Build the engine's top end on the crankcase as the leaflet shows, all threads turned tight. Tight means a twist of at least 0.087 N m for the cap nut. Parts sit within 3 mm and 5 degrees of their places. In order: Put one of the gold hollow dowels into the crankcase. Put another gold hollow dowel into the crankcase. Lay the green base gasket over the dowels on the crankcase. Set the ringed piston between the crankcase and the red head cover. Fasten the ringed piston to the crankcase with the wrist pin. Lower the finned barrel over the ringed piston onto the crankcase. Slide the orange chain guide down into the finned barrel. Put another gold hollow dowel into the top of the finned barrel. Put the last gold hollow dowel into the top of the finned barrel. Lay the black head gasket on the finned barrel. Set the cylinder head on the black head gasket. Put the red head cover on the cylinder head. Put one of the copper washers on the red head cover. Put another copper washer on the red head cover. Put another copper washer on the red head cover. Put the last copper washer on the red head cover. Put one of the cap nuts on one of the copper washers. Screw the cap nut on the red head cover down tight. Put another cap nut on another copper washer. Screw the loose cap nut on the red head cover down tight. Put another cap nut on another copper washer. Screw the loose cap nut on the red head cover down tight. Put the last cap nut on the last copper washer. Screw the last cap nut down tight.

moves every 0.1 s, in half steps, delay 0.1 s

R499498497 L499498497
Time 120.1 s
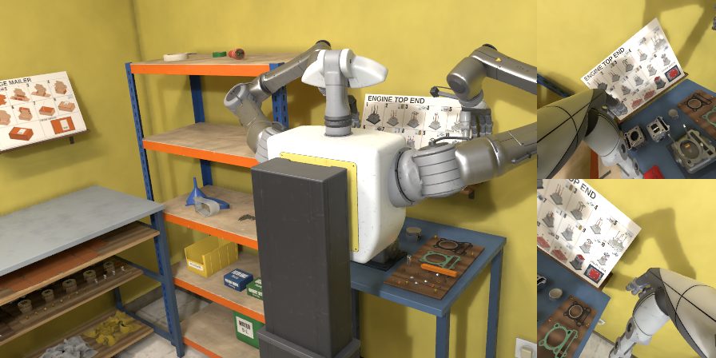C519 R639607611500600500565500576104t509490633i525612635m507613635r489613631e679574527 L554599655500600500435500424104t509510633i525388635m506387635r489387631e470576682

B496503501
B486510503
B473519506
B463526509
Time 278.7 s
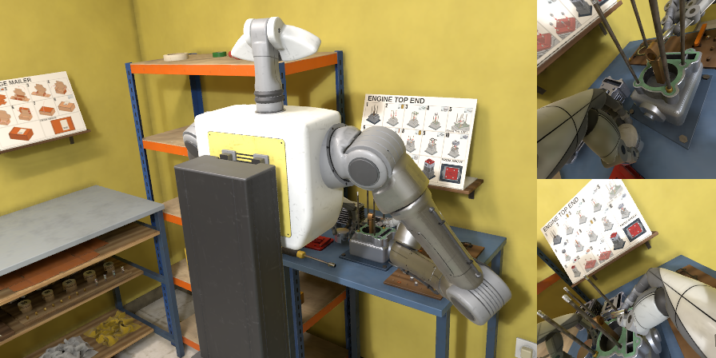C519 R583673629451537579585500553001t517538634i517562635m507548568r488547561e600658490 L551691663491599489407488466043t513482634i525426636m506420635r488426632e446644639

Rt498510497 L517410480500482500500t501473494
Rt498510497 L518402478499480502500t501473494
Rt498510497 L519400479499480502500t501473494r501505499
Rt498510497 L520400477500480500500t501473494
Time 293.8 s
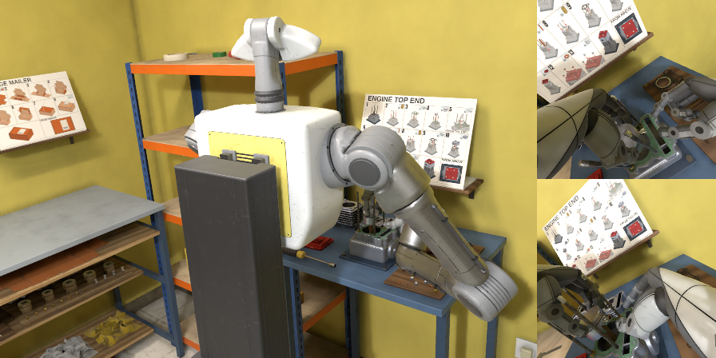C519 R584674629448537577583500556010t515532634i516569636m507547580r489543572e603656490 L573667640499599488433490427043t513483634i525427635m506420635r489426631e471633647

Lt493473494
Rt501504500i500504500m500500502 Lt493473494
Rt503520498i499529500m499503520r500499509 Lt493473494
Rt509546488i501559490m496537551r498512540 Lt493473494
Rt513562473i509570477m494594543r494559557 Lt493473494
Rt511552470i512555471m499608512r492606528 Lt493473494
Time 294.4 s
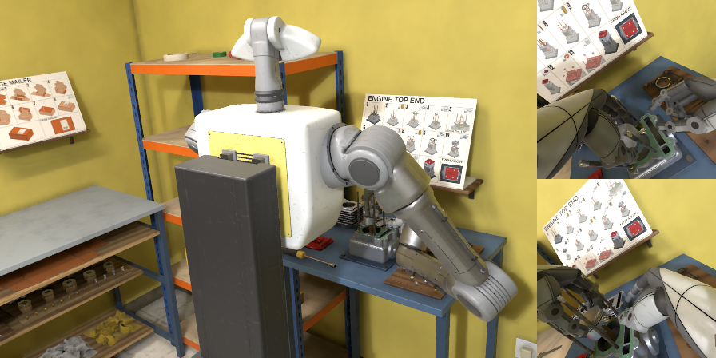C519 R584674629448537577583500556010t521561630i516611633m504562620r489545597e603656490 L573667640499599488433490427043t513483634i525427635m506420635r489426631e471633647

Rt507532476m502578483r494596498 Lt493473494
Rt502507494i505509492 Lt493473494
Rt500501499i500496505m501509492r500516488 Lt493473494
Rt498491502i494474521m499479514r500495504 Lt493473494
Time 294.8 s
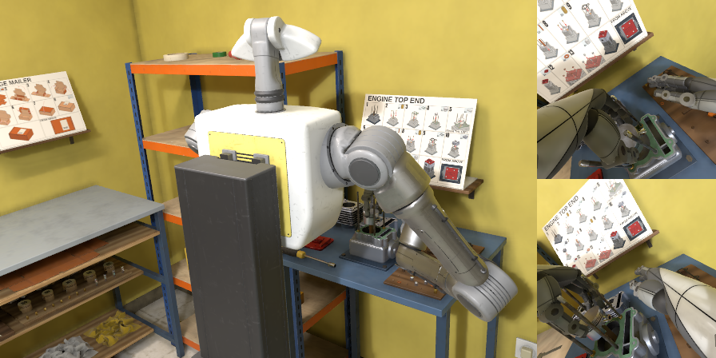C519 R584674629448537577583500556039t529601605i528652608m505659616r481650612e603656490 L573667640499599488433490427043t513483634i525427635m506420635r489426631e471633647

Rt497477496i490440530m499420515r503445519 Lt493473494
Rt494457486i491419522m501392479r506401496 Lt493473494
Rt495457483i497428507m503417453r507406455 Lt493473494
Rt497471485i501459498m502464455r506448444 Lt493473494
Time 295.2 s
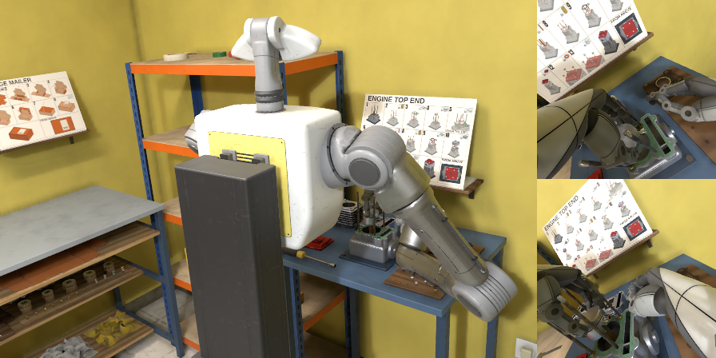C519 R584674629448537577583500556000t526579604i517599638m504583630r484596629e603656490 L573667640499599488433490427043t513483634i525427635m506420635r489426631e471633647

Rt499490491i501483497m501493482r502488464 Lt493473494
Rt500496497m501498493 Lt493473494
Rt500496498i500495499m500500494r500500497 Lt493473494
R496498501m500500496r500500498 Lt493473494
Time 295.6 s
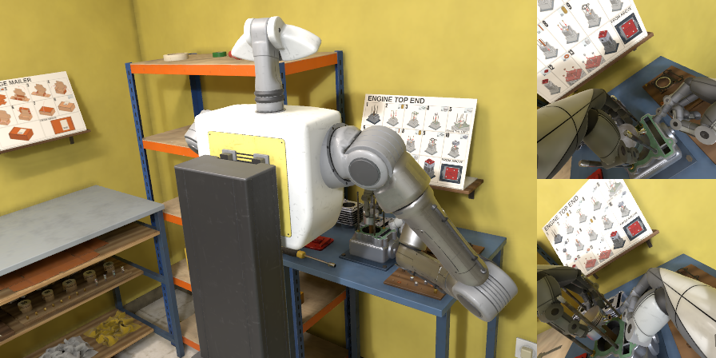C519 R584674629448537577583500556000t523551588i518558636m507547584r489543573e603656490 L573667640499599488433490427043t513483634i525427635m506420635r489426631e471633647

R492498504i501495499m500500498 Lt493473494
R489498507 Lt493473494
R489498507 Lt493473494
R489498507 Lt493473494
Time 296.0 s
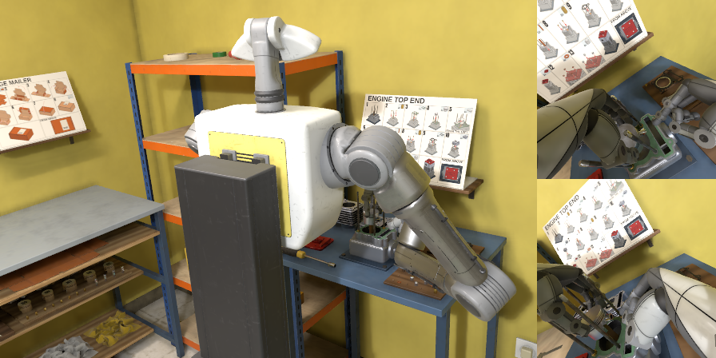C519 R583674630448537577583500556000t522548587i519552634m507547581r489544571e602656491 L573667640499599488433490426043t513483634i525427635m506420635r489426631e471633647

R489498507 Lt493473494
R490498505 Lt493473494
R490498505 Lt493473494
R490498505 Lt493473494
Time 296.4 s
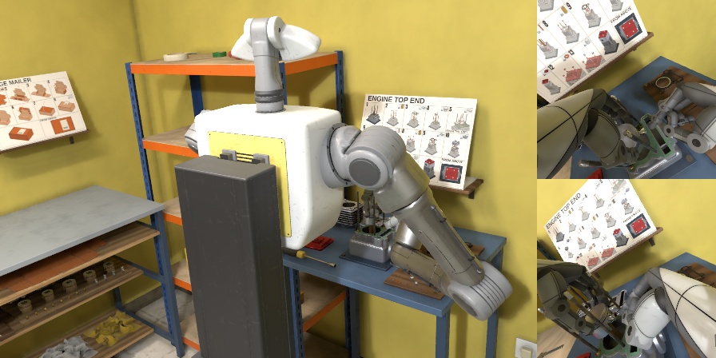C519 R581674632448537577583500556000t522548587i519551634m507547581r489544571e601657493 L573667640499599488433490427043t513483634i525427635m506420635r489426631e471633647

R489498507 Lt493473494
R489498507 Lt493473494
R490498505 Lt493473494
R490498505 Lt493473494
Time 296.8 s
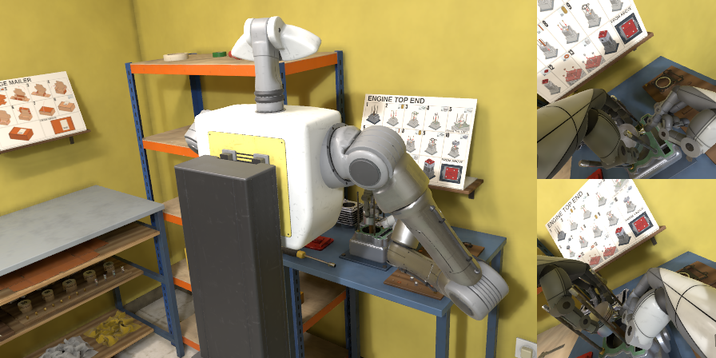C519 R579674633448537577583500556000t522548587i519551634m507547581r489544571e600658495 L573667640499599488433490427043t513483634i525427635m506420635r489426631e471633647

R490498505 Lt492473494
R490498505 Lt492473494
R490498505 Lt492473494
R490498505 Lt492473494
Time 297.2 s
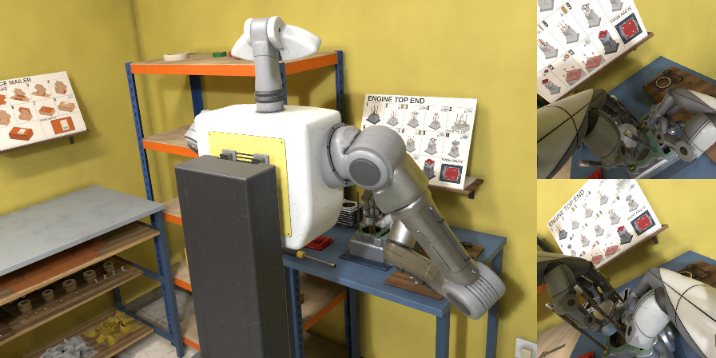C519 R578674635448537577583500556000t522548587i519551634m507547581r489544571e599658497 L573667640499599488433490427043t513483634i525427635m506420635r489426631e471633647

R490498505 Lt492473494
R492498504 Lt492473494
Lt492473494
Lt492473494
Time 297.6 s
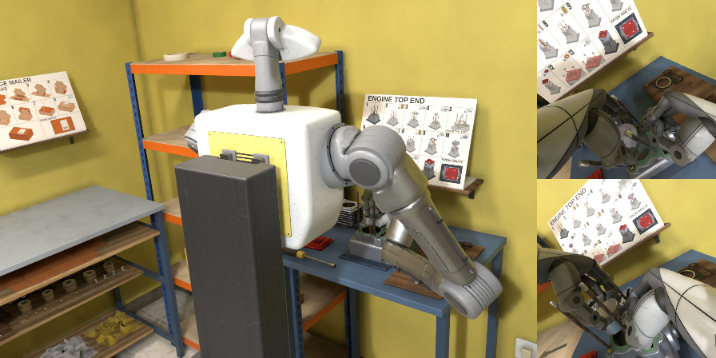C519 R576673636448537577583500556000t522548587i519551634m507547581r489544571e599659498 L573667640499599488433490426043t513483634i525427635m506420635r489426631e471633647

Lt492473494
Lt496476495i499512497m500508498r500503499
R507500492 Lt496489498i499505498m500504499r500501500
R519500481 Lt500501500i500499500m500499500r500499500
R528498473e522486478
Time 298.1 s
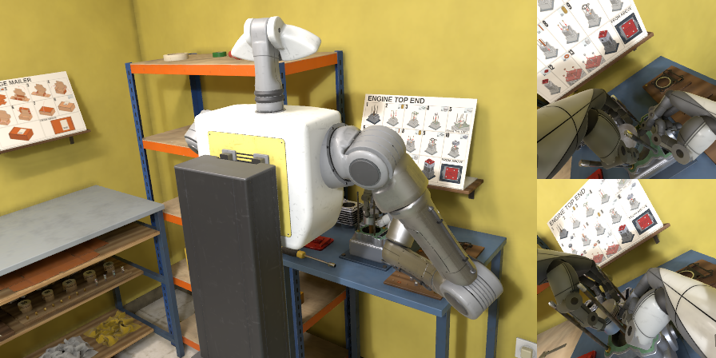C519 R578674634448537577583500556000t522548587i519551634m507547581r489544571e599658496 L573667641499599488433490427045t513484634i525426635m506419635r489426631e471633647

R531496470501500498500e525482475 Li500499500m500499500r500499500
R530496472497498497500e528480478 Lt500501500m500499500r500499500
R526494477495496496500e535474484 Lt500501500i500498500m500498500r500498500
R518484485492492491500e559452500 Lt499504500i500493500m500495500r500493500
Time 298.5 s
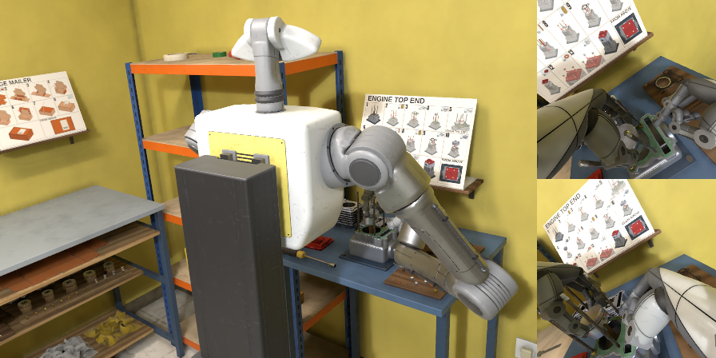C519 R585673628448540575582500557000t522548587i519551634m507547581r489544571e606654490 L573667640499599488433490427048t513485634i525424635m506418635r489424631e471633647

R512474489485488487500e582424518 Lt499506500i499484500m500492500r500486500
R511470493480486483500e593406532 Lt499504500
R508470494477486480500 Lt500501500i500492500m500497500
R508468494475484479500 L497498497t500498500i500499500
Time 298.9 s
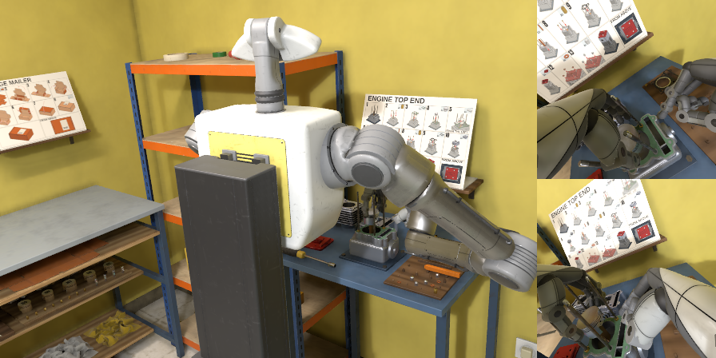C519 R587669627447553566577498564000t522548587i519551634m507547581r489544571e619641493 L573668640499599488433490427064t512490634i524410635m507410635r489411631e471633647

R508466494477484480500 L495498496
R508468494479484481500 L495490496
R506472494478486482500 L496476499
R504476495482488486500 L498464499
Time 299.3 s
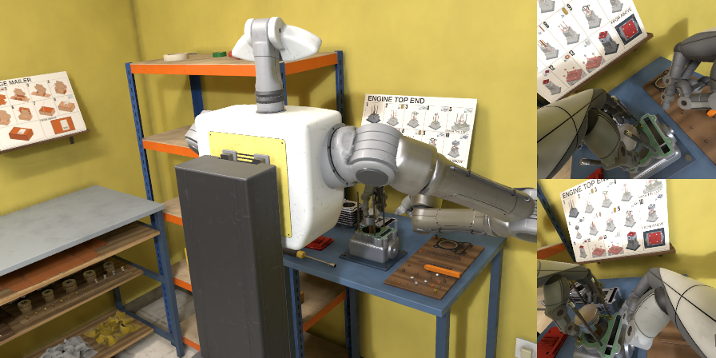C519 R590663625450571549569499573000t522548587i519551634m507547581r489544571e636615503 L573665640499599488433490426062t512488634i525410635m507410635r489410631e471632647

R501482496489492490500 L499456502e512474514
R501490498494496494500 L501442503
L498430499
L498426499
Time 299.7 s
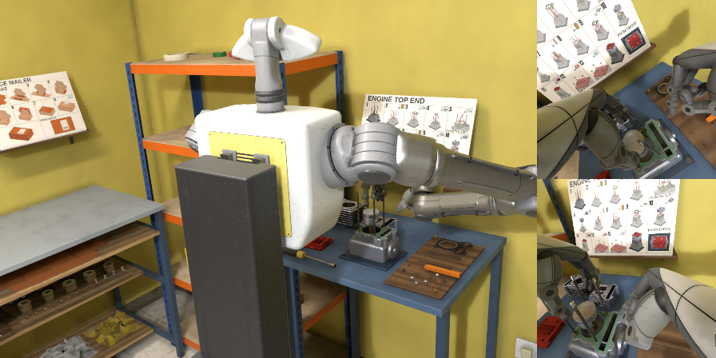C519 R590661624451576542566500575000t522548587i519551634m507547581r489544571e638608506 L573653640499599488433490426062t512488634i525410635m507410635r489410631e474627651

L498426499
L498438499
L499458497
L498476499
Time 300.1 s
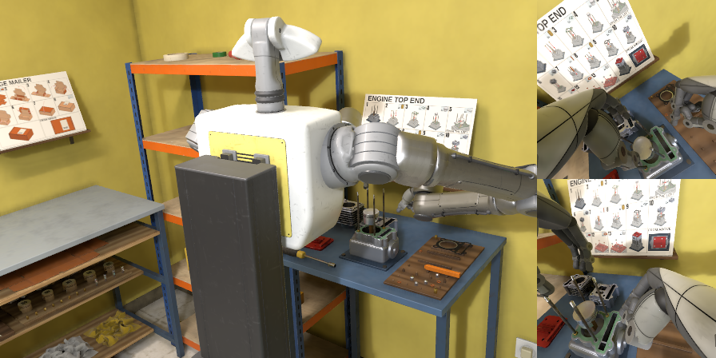C519 R590661624452576542566500575000t522548587i519551634m507547581r489544571e638608506 L573641640499599488433490426062t512488634i525410635m507410635r489410631e477621653

L498486499
L496492499
hold
hold
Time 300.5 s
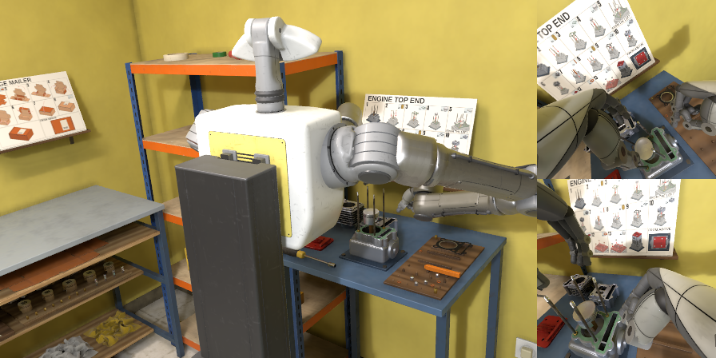C519 R590661624452576542566500575000t522548587i519551634m507547581r489544571e638608506 L573639640499599488433490427062t512488634i525410635m507410635r489410631e478620653

L480506502500506500500
L461512504500512500500e450502511
L435520506501520498500
L417528509503524499500
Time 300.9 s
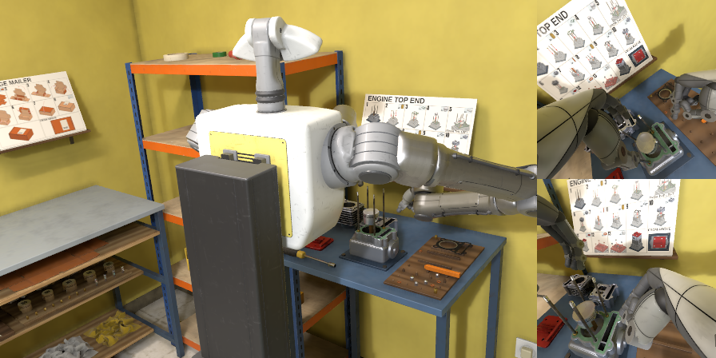C519 R591661624451576542566500575000t522548587i519551634m507547581r489544571e638607506 L565642641498599488427491433062t512488634i525410635m507410635r489410631e467621655

L408530512503528499500
L406532511503530499500
L404534511503530499500
L404534511503528499500
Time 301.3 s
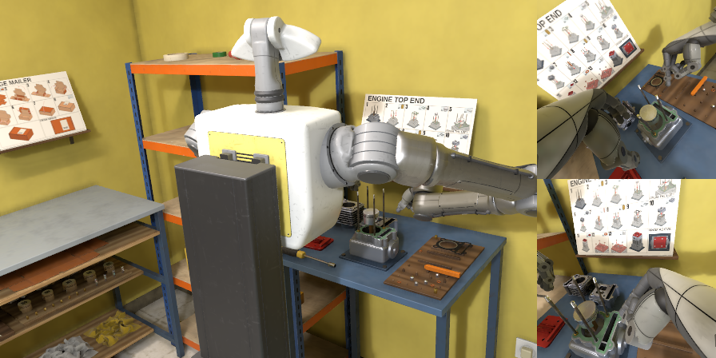C519 R590661624451576542566500575000t522548587i519551634m507547581r489544571e638608506 L545649644497600492413493450062t512488634i525410635m507410635r489410631e441621655

L405534509502528501500
L405534507500528500500
R499498497 L406534503501530498500
L406534499503530499500
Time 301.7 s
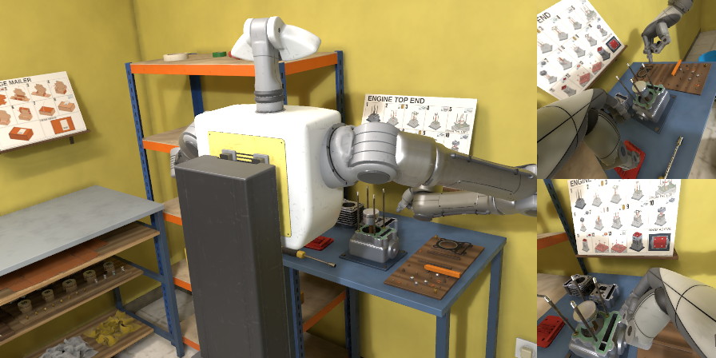C519 R590661624451576542566500575000t522548587i519551634m507547581r489544571e638608506 L524657646497600494404495471062t512488634i525410635m507410635r489410631e414615649

L406534492503528499500
L408532487501528498500
L409534481501528498500
L409534477501528498500
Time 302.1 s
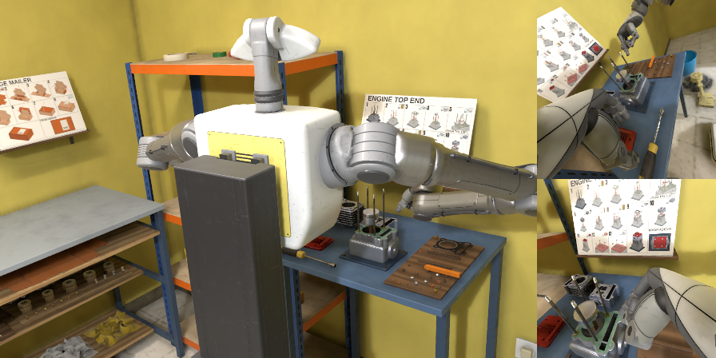C519 R590661624452577542566500575000t522548587i519551634m507547581r489544571e638607506 L504664644497600497400497493062t512488634i525410635m507410635r489410631e393601641

L409534475501530498500
L409534475501530498500
L407534474500528500500
L409534475502528501500
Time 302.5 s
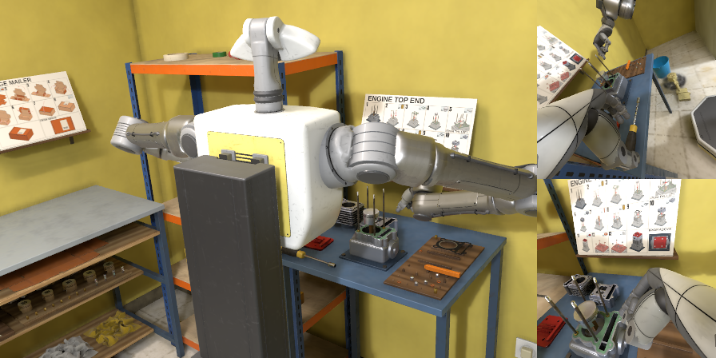C519 R590661624452577542566500575000t522548587i519551634m507547581r489544571e638608506 L484672639499600499401499515062t512488634i525410635m507410635r489410631e382582634

L414534474503528499500
L421530476501524498500
L441520481500518500500
L462512488499512502500
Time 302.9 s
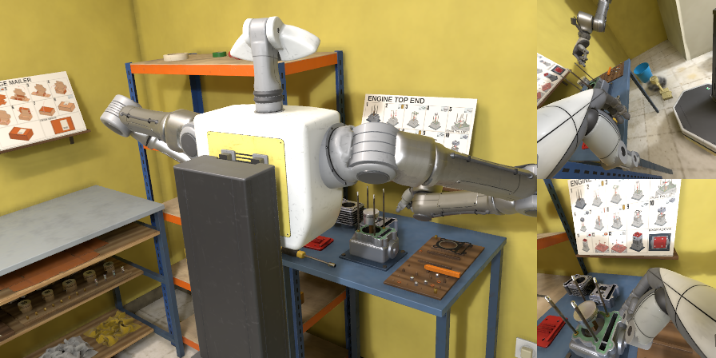C519 R590661624452577542566500575000t522548587i519551634m507547581r489544571e638608506 L468678635501600501405500531062t512488634i525410635m507410635r489410631e381571632

L482506492499506502500
hold
hold
hold
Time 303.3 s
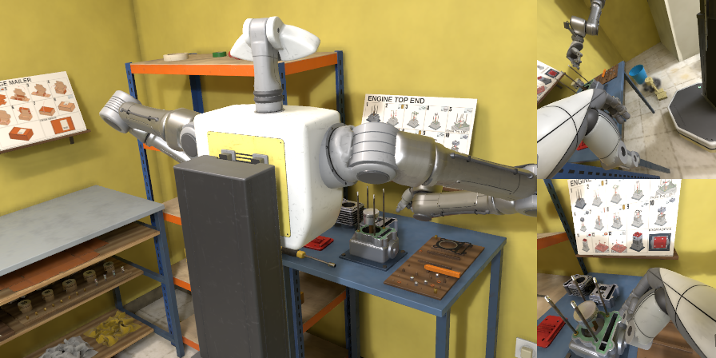C519 R590661624452577542566500575000t522548587i519551634m507547581r489544571e638608506 L465679634500600500406500535062t512488634i525410635m507410635r489410631e381568632

hold
hold
L501500496
hold
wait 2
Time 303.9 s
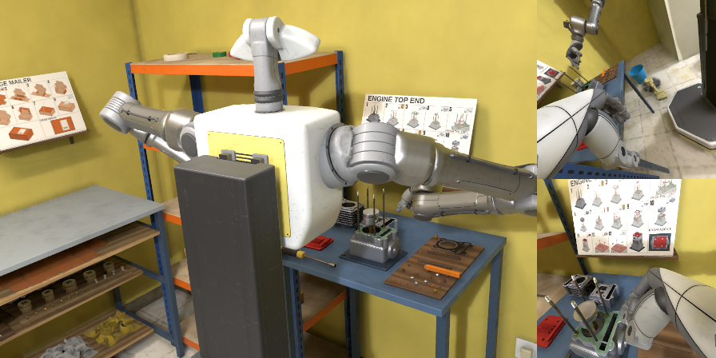C519 R590661624452577542566500575000t522548587i519551634m507547581r489544571e638607506 L465680634500600500406500535062t512488634i525410635m507410635r489410631e381568632

Rt500500502i499504501
Rt498499517i499517504m499501512r500499505
Rt493482540i500537505m498515537r499500525
Rt488453544i502551501m499539550r498529554
Rt489448529i505541499m500561540r498559554
Rt493460508i506524497m501552519r500563533
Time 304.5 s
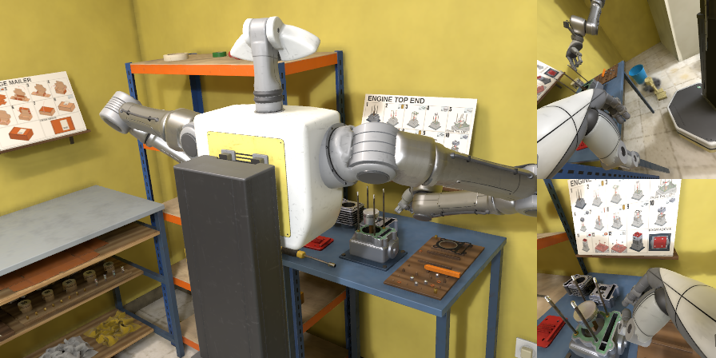C519 R590661624452577542566500575045t514520633i519591639m505570626r488553614e638608506 L465680634500600500406500535062t512488634i525410635m507410635r489410631e381568632

Rt497482498i505516496m501525503r501544507
Rt499493498m501510499r501519498
Ri501506498m501504500r501509499
hold
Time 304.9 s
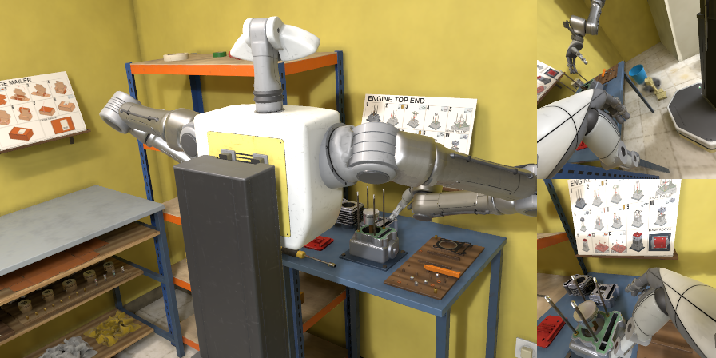C519 R590661624452577542566500575102t509491633i525608636m506610635r488611631e638607506 L465680634500600500406500535062t512488634i525410635m507410635r489410631e381568632

R500498494 B501501500
R499498489 B503502500
R497498489e503492497 L501498498 B504502500
R498500487 B506503500
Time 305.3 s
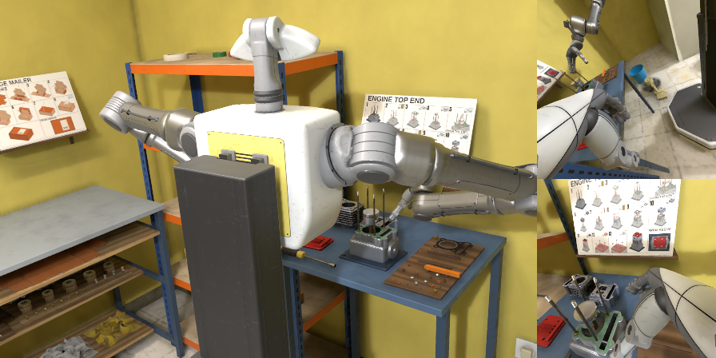C519 R590661624452577542566500575104t509490633i525609636m507613636r489614632e638607506 L465680635500600500406500535062t512488634i525410635m507410635r489410631e381568633

R499500483 B507504500
R499500479 B508505500
R495498475 B509505500
R494498473 B510506500
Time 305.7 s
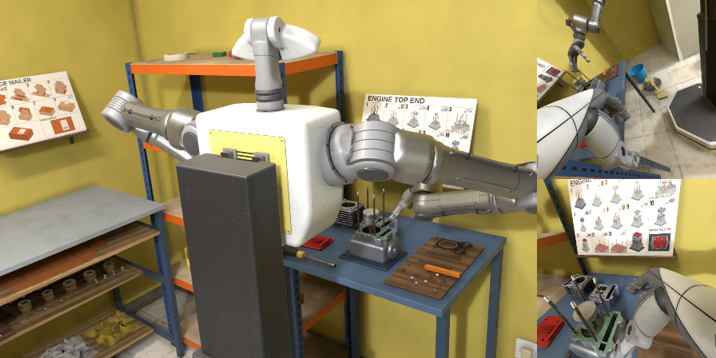C519 R590661624452577542566500575104t509490633i525609636m507613636r489614632e639607507 L466680638500600500406500535062t512488634i525410635m507410635r489410631e381568637

R497498472 B511506500
R495500471 B512507500
R495500469 B513507500
R495498469 B514507500
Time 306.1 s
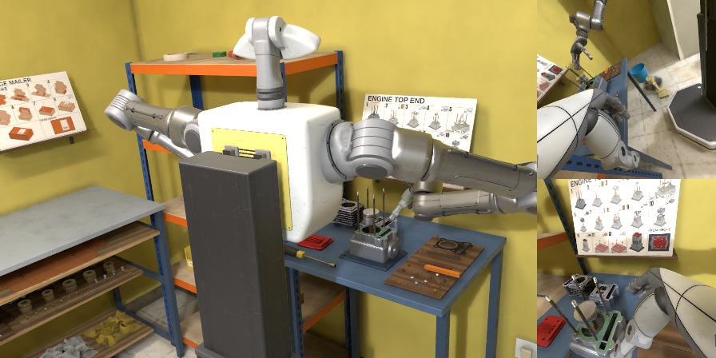C519 R590661624452577542566500575104t509490633i525609636m507613636r489614632e640607507 L466680644500600500406500535062t512488634i525410635m507410635r489410631e382568643

R496498467 B514508500
R496500467 B514508500
R494498467 B514508500
R493498464e502490475 B514508500
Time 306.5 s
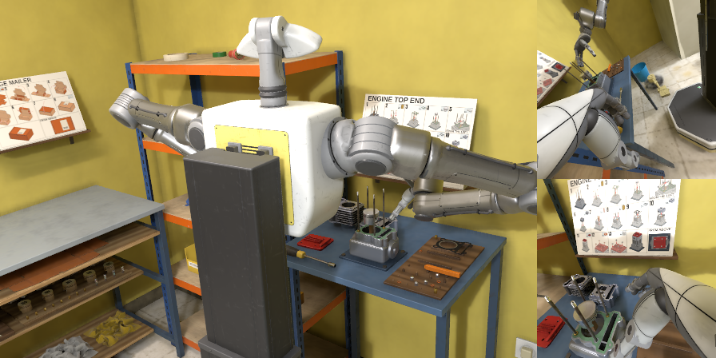C519 R590661624452577543566500575104t509490633i525609636m507613636r489614632e641607508 L467680650500600500406500535062t512488634i525410635m507410635r489410631e383568648

R495500465 B514508499
R496500467 B514508499
R495500469 B513508500
R495498469 B512507500
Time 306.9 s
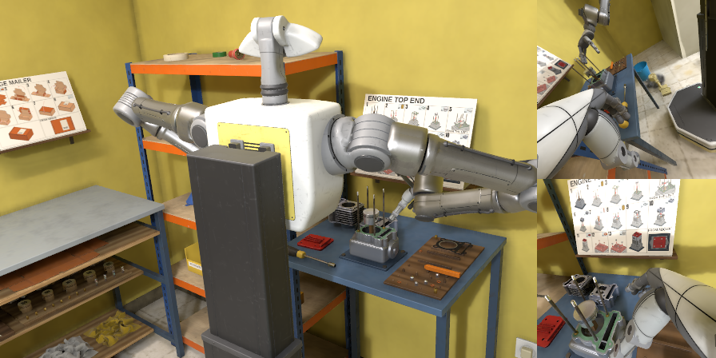C519 R590661624452577543566500575104t509490633i525609636m507613636r489614632e642606509 L469680658500600500406500535062t512488634i525410635m507410635r489410631e385568657

R495498471 B512506500
R496498473 B511506500
R497500476 B510506500
R497498478 B509505500
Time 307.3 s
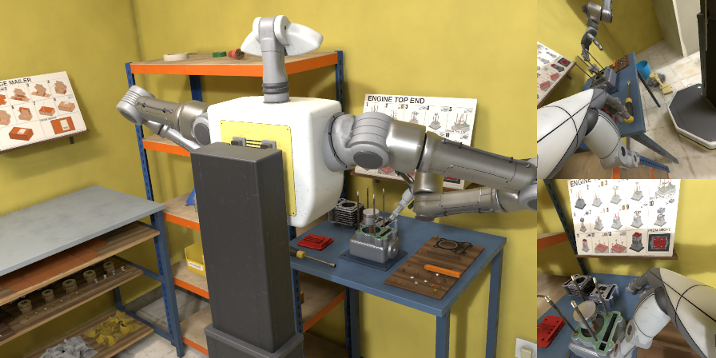C519 R590661624452577543566500575104t509490633i525609636m507613636r489614632e642605509 L470680664500600500406500535062t512488634i525410635m507410635r489410631e385568663

R496498480 B508504500
R497500482 B506504500
R499500485 B505503500
R497498489 B504502500
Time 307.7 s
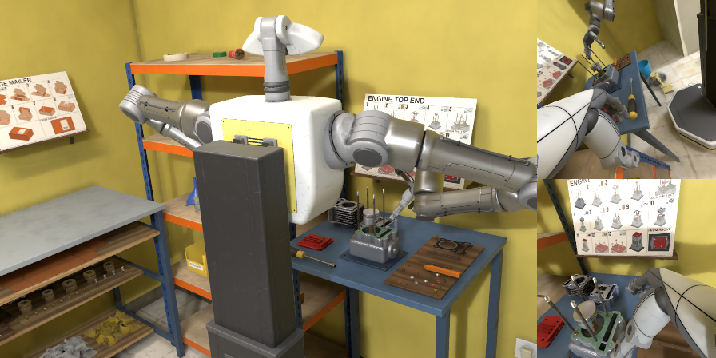C519 R590661624452577543566500575104t509490633i525609636m507613636r489614632e642605509 L470680667500600500406500535062t512488634i525410635m507410635r489410631e386568666

hold
hold
hold
hold
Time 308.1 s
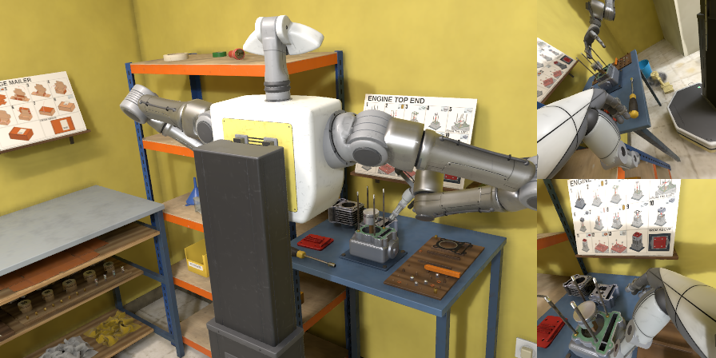C519 R590661624452577542566500575104t509490633i525609636m507613636r489614632e642605509 L470680668500600500406500535062t512488634i525410635m507410635r489410631e386568667

R503500499499498497500
R506504502497492491500
R511510506493482483500e508486520
R518512508490474474500e512476527
